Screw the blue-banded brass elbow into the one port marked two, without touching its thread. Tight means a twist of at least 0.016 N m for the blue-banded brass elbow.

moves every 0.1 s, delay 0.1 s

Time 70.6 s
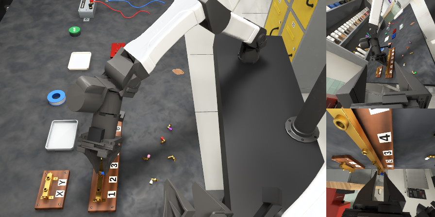C549 R466663339480569430597502474019 L508620312442518579568564535075

hold
R502504498500500499497
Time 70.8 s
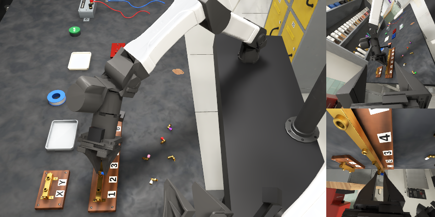C549 R466663339480569430597502474017 L508620312442518579568564535075

hold
R501498499499504500500
R500493499499509501496
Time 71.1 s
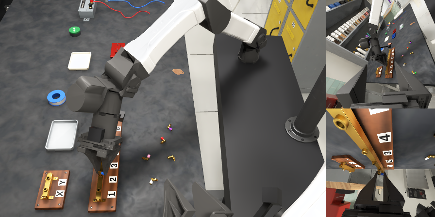C549 R466663339480569430597502474017 L508620312442518579568564535075

R500492499498516501508
R500492499498521501500
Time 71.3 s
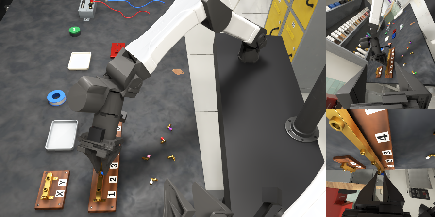C549 R466663339476568431595502469017 L508620312442518579568564535075

R500492499498523501500
R500492499498524500500
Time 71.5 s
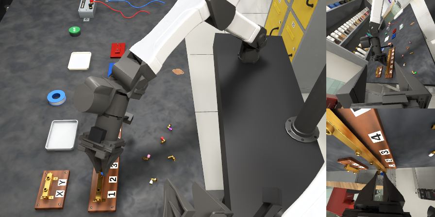C549 R466662339467568434590502457017 L508620312442518579568564535075

R500493499498523500500
R500493499498521500500
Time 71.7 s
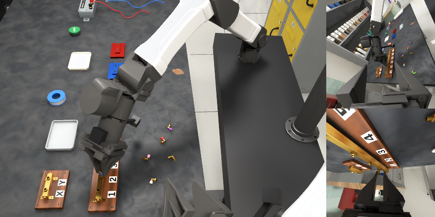C549 R466662339459568439584502445017 L508620312442518579568564535075

R500493498498515500500
R500493498498508501500
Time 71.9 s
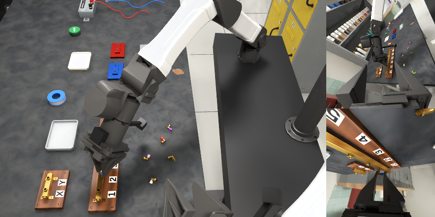C549 R466662339452568444577501436017 L508620312442518579568564535075

hold
hold
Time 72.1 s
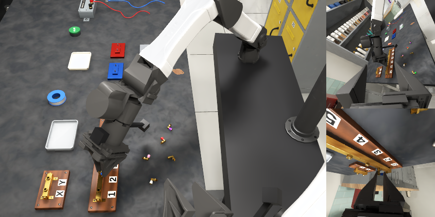C549 R466662339451568446575501433017 L508620312442518579568564535075

R500495498499501501517
R499497499500500501500
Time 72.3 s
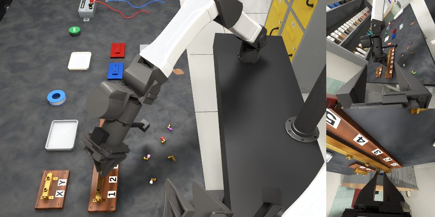C549 R466663339451568446575501433017 L508620312442518579568564535075

hold
R500496499
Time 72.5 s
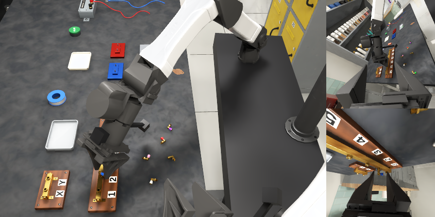C549 R466663339451568446575501434034 L508620312442518579568564535075

R502491503
R504486507500501500540
R508480511500502500540
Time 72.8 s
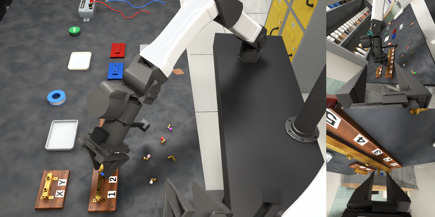C549 R466662340451568446575501433045 L508620312442518579568564535075

R510473513499502501520
R511467516498503502500
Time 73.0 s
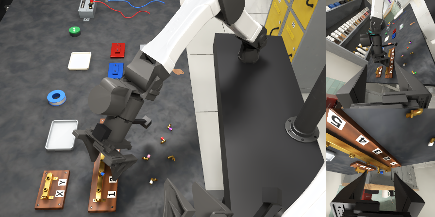C549 R467660342451568446574501433075 L508620312442518579568564535075

R513463518497503503500
R517460522497504503500
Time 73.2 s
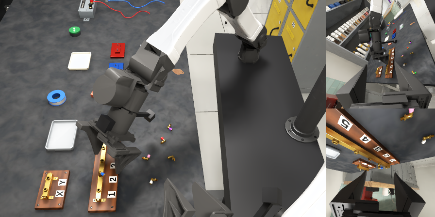C549 R470654345449567446573501432075 L508620312442518579568564535075

R521460526497504503500
R519465526497504503500
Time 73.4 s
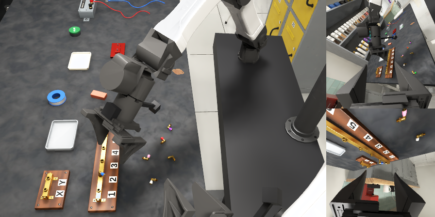C549 R473649348448566446572501431075 L508620312442518579568564535075

R516473522497504503500
R510482514
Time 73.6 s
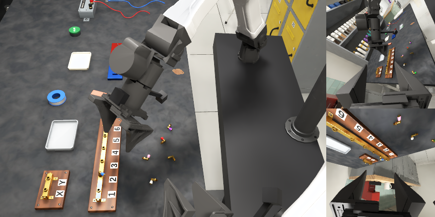C549 R476644352446565447571501430075 L508620312442518579568564535075

hold
hold
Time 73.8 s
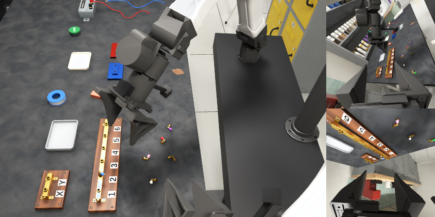C549 R478642354445564447570501429075 L508620312442518579568564535075

hold
R500495502
hold
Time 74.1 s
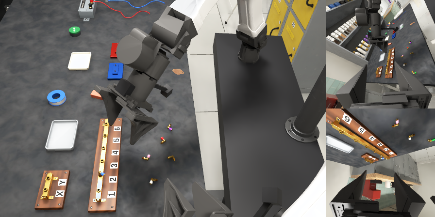C549 R478642354445564447570501429075 L508620312442518579568564535075

hold
hold
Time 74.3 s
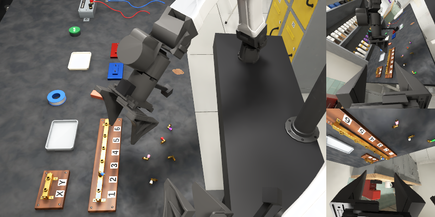C549 R478642355445565447570501429075 L508620312442518579568564535075

hold
hold
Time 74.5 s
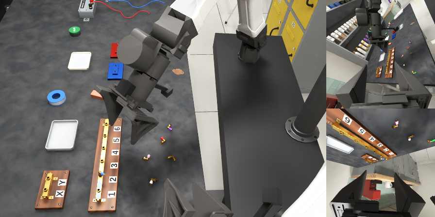C549 R478642355445565447570501429075 L508620312442518579568564535075

hold
hold
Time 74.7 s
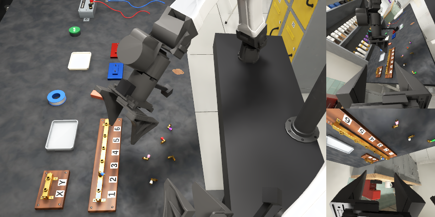C549 R478642355445565447570501429075 L508620312442518579568564535075

hold
hold
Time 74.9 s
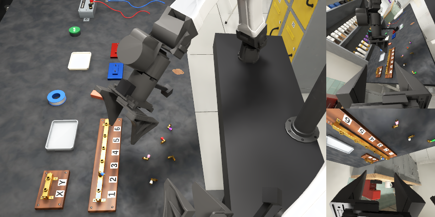C549 R478642355445565447570501429075 L508620312442518579568564535075

done
